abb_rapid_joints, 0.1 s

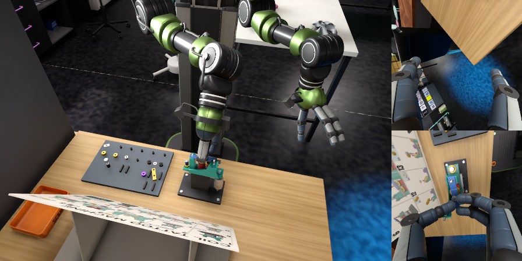R joints -42 20 79 -33 -71 -128, 539 113 1016, 5 0 -100, -99 11 -5, 0, tips 0 -10 129, 12 8 131, -12 5 129. L joints 29 -16 118 0 -97 0, 413 404 1008, 61 33 -72, -63 -34 -69, 126, tips 0 75 145, 12 -74 147, -12 -74 147. Torso joints 816. Base. Camera 952 165 1533, -68 -13 -72, -20 98 1
T_ROB_R: MoveAbsJ [-42.3,19.9,79.2,-32.8,-70.5,-128.3], vmax, fine, tool0;
T_ROB_R: g_MoveTo 0.0;
T_ROB_R: Set_thumb [0.0,-10.2,129.4];
T_ROB_R: Set_index [11.5,8.4,131.2];
T_ROB_R: Set_middle [-11.5,5.1,129.4];
T_ROB_L: MoveAbsJ [28.8,-16.4,117.9,-0.1,-97.4,-0.3], vmax, fine, tool0;
T_ROB_L: g_MoveTo 126.1;
T_ROB_L: Set_thumb [0.0,75.2,145.4];
T_ROB_L: Set_index [11.5,-74.0,146.5];
T_ROB_L: Set_middle [-11.5,-74.0,146.5];
Set_torso [816.2];
Set_base [0.0,0.0,0.0];

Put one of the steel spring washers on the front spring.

T_ROB_R: MoveAbsJ [-42.2,19.9,78.4,-32.9,-69.7,-127.9], vmax, fine, tool0;
T_ROB_R: Set_thumb [0.0,-6.8,126.8];
T_ROB_R: Set_index [11.5,4.1,128.9];
T_ROB_R: Set_middle [-11.5,4.9,129.2];
T_ROB_L: Set_index [11.5,-74.1,146.5];
T_ROB_L: Set_middle [-11.5,-74.1,146.5];
